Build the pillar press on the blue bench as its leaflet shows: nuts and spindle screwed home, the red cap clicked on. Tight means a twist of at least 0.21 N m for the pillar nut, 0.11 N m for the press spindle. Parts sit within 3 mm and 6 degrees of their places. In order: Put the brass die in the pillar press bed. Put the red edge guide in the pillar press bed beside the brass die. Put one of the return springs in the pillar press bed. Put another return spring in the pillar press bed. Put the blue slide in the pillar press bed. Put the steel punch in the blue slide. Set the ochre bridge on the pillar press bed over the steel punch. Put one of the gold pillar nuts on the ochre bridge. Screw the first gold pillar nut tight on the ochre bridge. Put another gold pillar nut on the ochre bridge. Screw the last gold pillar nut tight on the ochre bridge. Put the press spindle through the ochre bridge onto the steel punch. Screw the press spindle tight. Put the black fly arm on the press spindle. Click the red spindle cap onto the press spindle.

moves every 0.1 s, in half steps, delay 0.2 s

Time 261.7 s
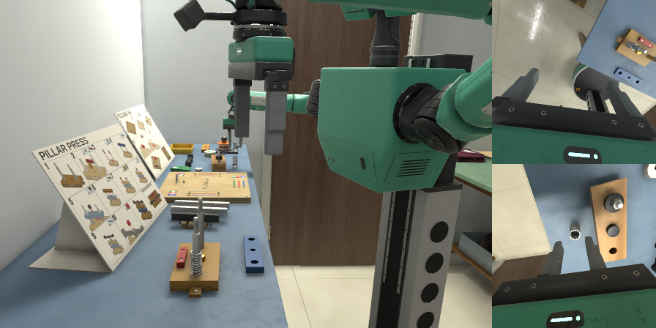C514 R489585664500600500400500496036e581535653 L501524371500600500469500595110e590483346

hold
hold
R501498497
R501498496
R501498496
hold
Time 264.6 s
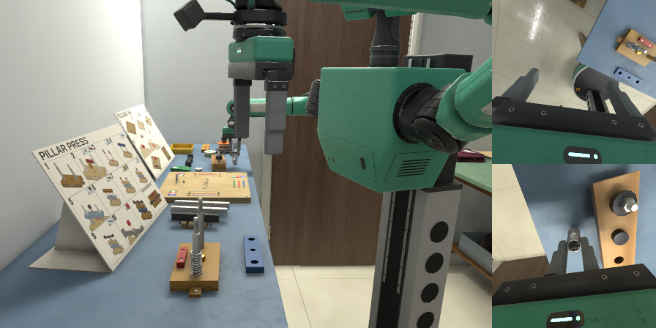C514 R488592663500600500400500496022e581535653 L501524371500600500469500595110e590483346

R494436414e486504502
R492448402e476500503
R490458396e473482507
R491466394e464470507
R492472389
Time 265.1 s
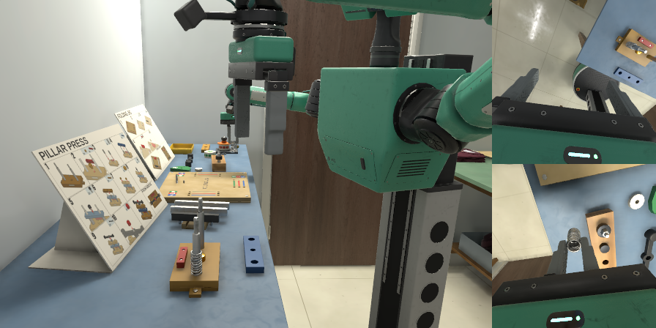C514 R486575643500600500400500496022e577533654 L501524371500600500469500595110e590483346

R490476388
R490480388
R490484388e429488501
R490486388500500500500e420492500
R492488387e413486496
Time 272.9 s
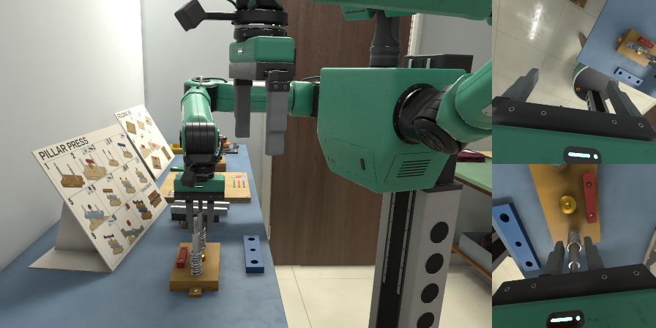C514 R473592450499600501400499496032e465520541 L501524371500600500469500595110e590483346

R503476503
R503456503
R503438503
R511420503
R521416506499500498519
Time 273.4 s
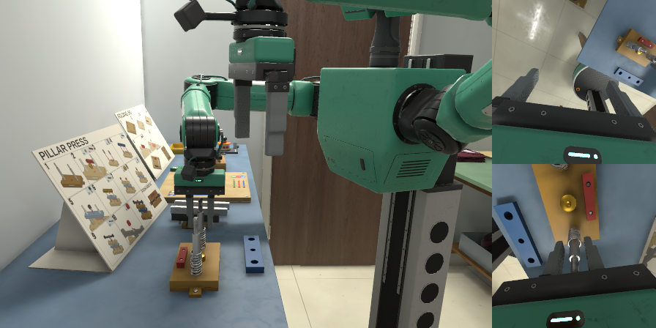C514 R473585450499600501400499496032e465515541 L501524371500600500469500595110e590483346

R532430507
R540452508
R551478509
R559498507
R571526507
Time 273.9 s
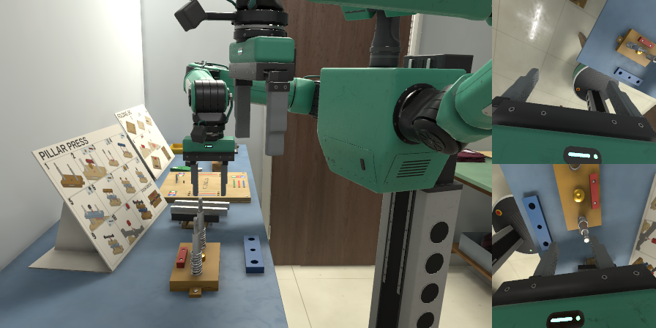C514 R481568451500600500400500496051e466507542 L501524371500600500469500595110e590483346

R580548506e501516477
R575564506
R561572506
R542574506
R523564505
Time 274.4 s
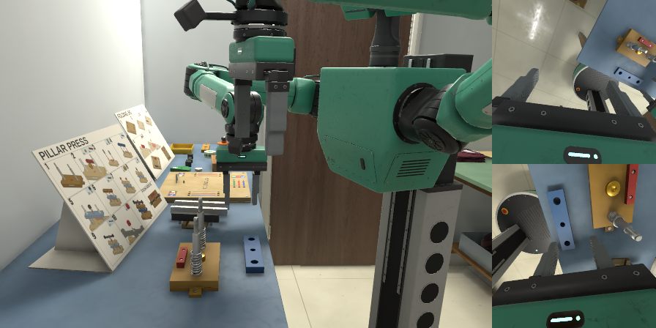C514 R499580452500600500400500496051e466513537 L501524371500600500469500595110e590483346

R509546503
R505528503
R503512501
hold
hold
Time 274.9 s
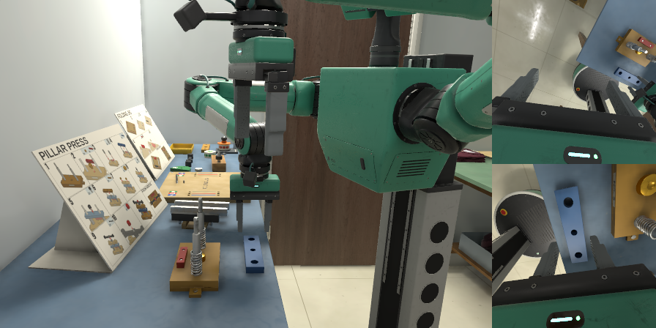C514 R504593452501600500400501496051e466519535 L501524371500600500469500595110e590483346

hold
R501506504
R502518506
R502534506
R499546504498500501500
R501548502
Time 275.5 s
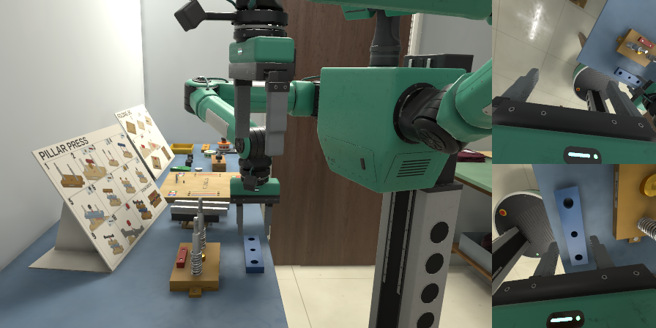C514 R504596452500600500400500496051e466522535 L501524371500600500469500595110e590483346

R501542504
R501532504
R501520502
R503508501
hold
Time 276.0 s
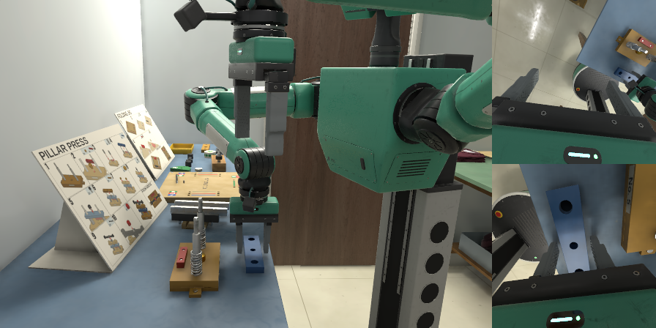C514 R504607453500600500400500496051e466527534 L501524371500600500469500595110e590483346

hold
R501498502500502500460
R501498502500502500460
R501498502500500500460
R501498502500500500490
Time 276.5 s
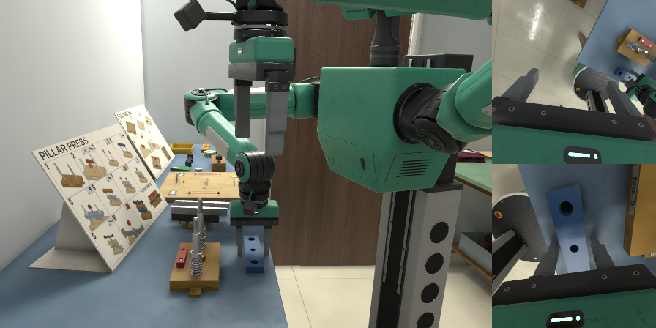C514 R504608452500600500400500497045e466528534 L501524371500600500469500595110e590483346

R501498502500500500490
R501498502500500500490
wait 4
R501490504
R501476504
R501454502
R500432500e498458501
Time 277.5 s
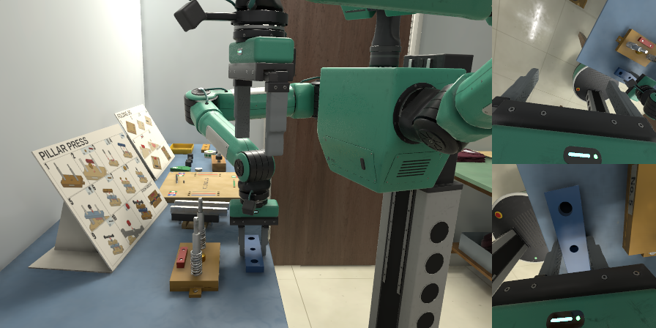C514 R504606453500600500400500497040e466527534 L501524371500600500469500595110e590483346

R499414496
R493400492
R484398482
R474400472503500501500
R465410463
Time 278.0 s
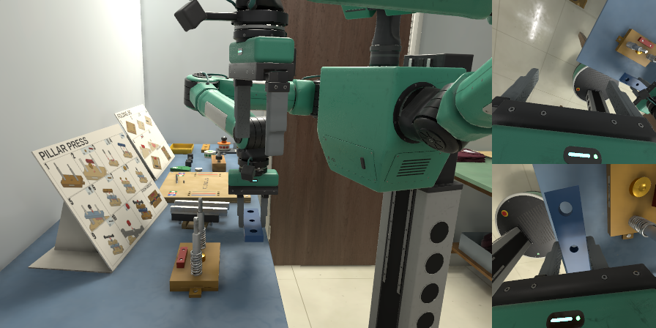C514 R501583450500600500400500497040e466514535 L501524371500600500469500595110e590483345

R456420455
R453440452
R454458454
R460484458
R468502466
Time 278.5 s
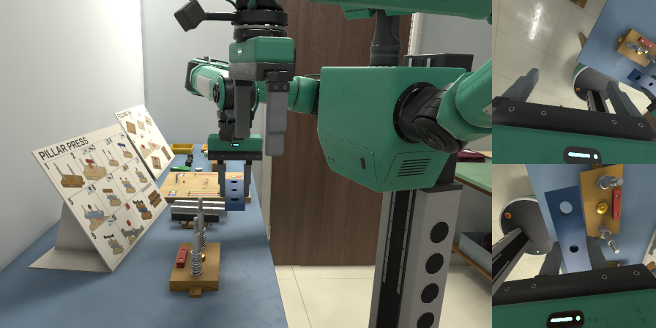C514 R490565438500600501400500497040e469505528 L501524371500600500469500595110e590483345

R481512479
R491514492
R498508501
hold
hold
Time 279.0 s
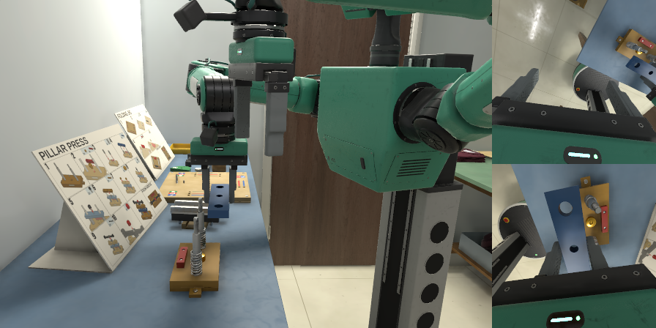C514 R485568432500600501400500497040e470507524 L501524371500600500469500595110e590483345

hold
R493498504
R482498508499502498500
R465498515
R454498519
R459504517
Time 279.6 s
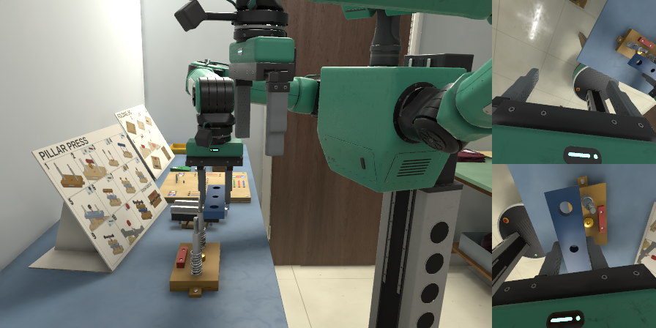C514 R480568433501600501400501498040e469508526 L501524371500600500469500595110e590483345

R471512513499500498500
R486526509
R497536503
R501534502
R503526501
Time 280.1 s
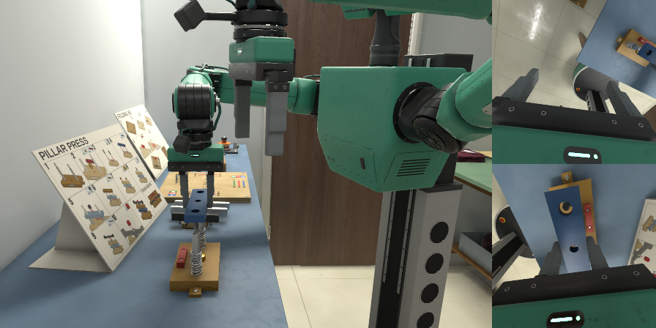C514 R473574436502600501400502498040e468512528 L501524371500600500469500595110e590483345

R503518503
R501512504
R501506502
R503504501
R503504501
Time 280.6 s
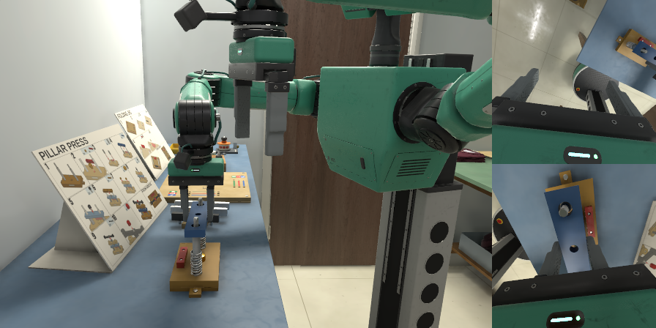C514 R473580436502600501400502498040e468515528 L501524371500600500469500595110e590483345

R501504504
R501504502
hold
hold
hold
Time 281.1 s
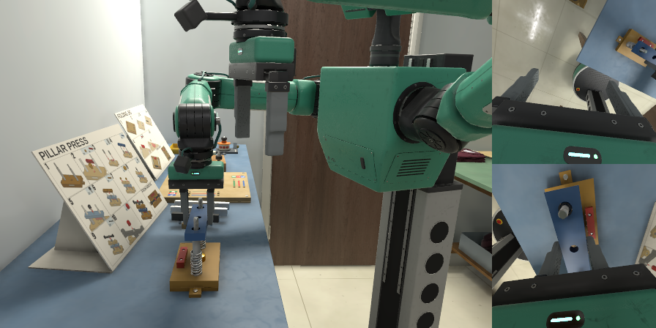C514 R473581436502600501400502498040e468516528 L501524371500600500469500595110e590483345

R501506502
R503518501
R503530501
R501534502
R501526502
R501516502
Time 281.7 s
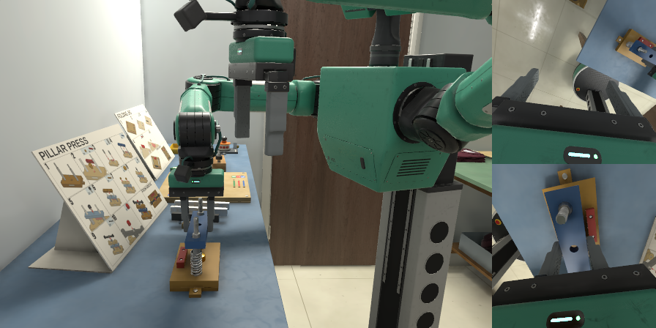C514 R473587436502600501400502498040e468519528 L501524371500600500469500595110e590483345

hold
R501500502498500501510
hold
hold
hold
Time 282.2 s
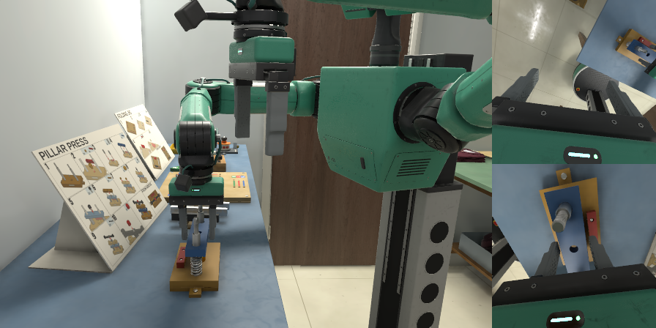C514 R473590436501600500400501498050e468521528 L501524371500600500469500595110e590483345

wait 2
R503488501
R503476503
R502470508
R500472515
R502478533
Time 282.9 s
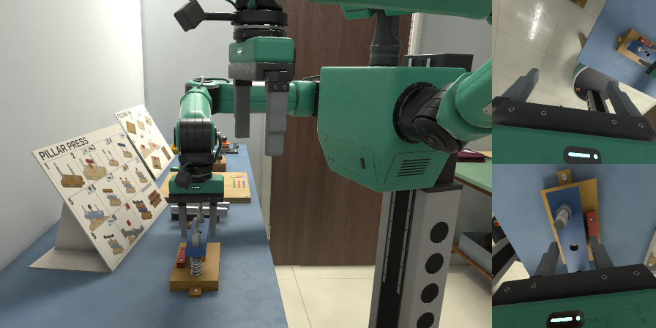C514 R473587436501600500400501498050e468519529 L501524371500600500469500595110e590483345

R503484556e490484547
R501486582
R500486601500500500485
R502486613
R503488616502500499500
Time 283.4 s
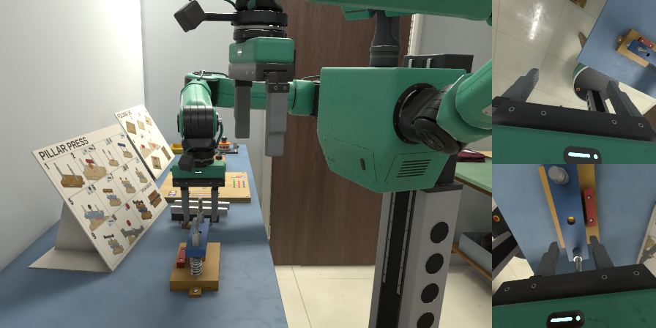C514 R473582450501600500400501498050e465515545 L501524371500600500469500595110e590483346

R503490616
R501492615
R501492615e517490608
R503492616
R503492616
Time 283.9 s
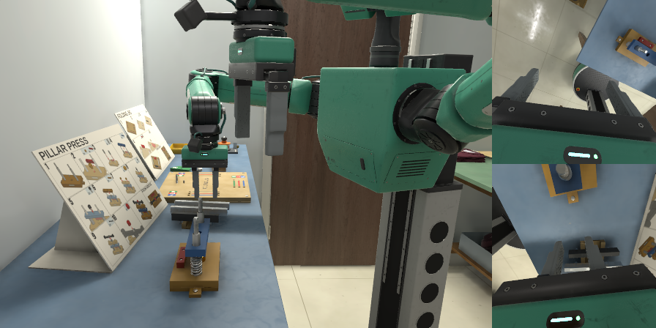C514 R473580480501600500400501498035e466512576 L501524371500600500469500595110e590483345

R501494617
R501494617
R503494616
R503494615e565502605
R503494615
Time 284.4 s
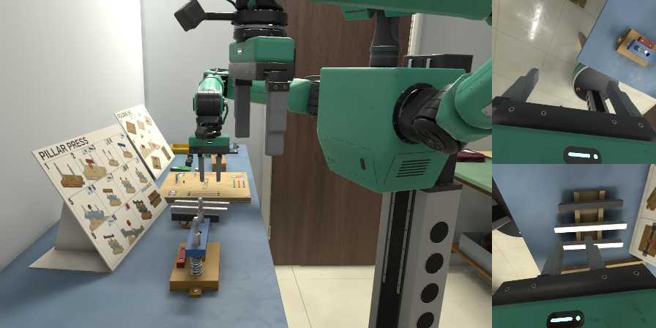C514 R474578512501600500400501498035e479514607 L501524371500600500469500595110e590483345

R503496615500500500500
R501498615
R501500615
R502500613
R502500613
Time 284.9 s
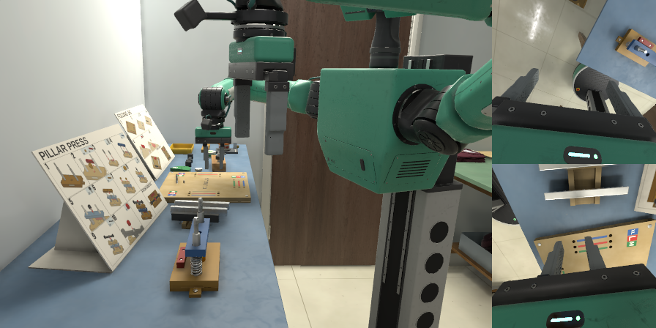C514 R474577543501600500400501498035e503518635 L501524371500600500469500595110e590484346

R500502613
R500502613
R500504613
R500504611
R498504612
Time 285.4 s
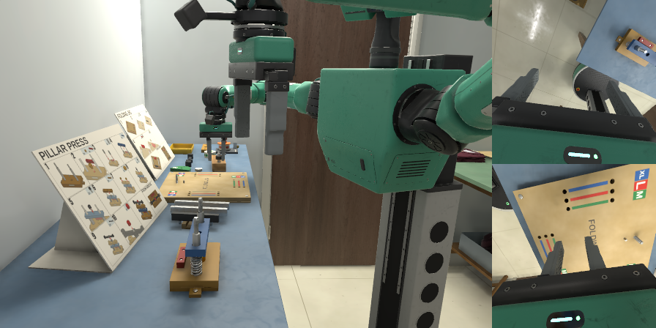C514 R474578574501600500400501498035e531523650 L501524371500600500469500595110e590484346

R498504612501500502500e581516516
R498504612e573522512
R498502612
R498504612
R498504612500500500500
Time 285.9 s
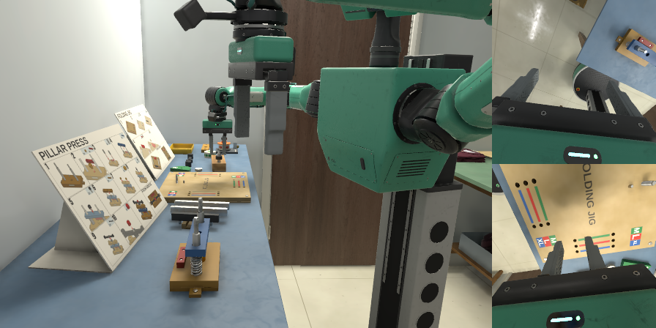C514 R473579605500600500400500498035e553528655 L501524371500600500469500595110e590483346

R498504612e536508501
R498504612e530506501
R498504612e519502500
R497504610e513502500
R496506608e508504499
